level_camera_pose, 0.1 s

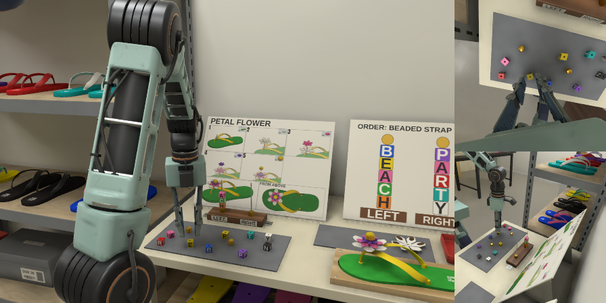R -108 449 891, 0 100 1, 99 0 13, 26. Base. Camera 502, -1 27 96, 100 3 0
R473612473500600501599500513026 B500500500

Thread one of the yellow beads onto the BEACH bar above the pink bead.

R473615473500600501599500512026
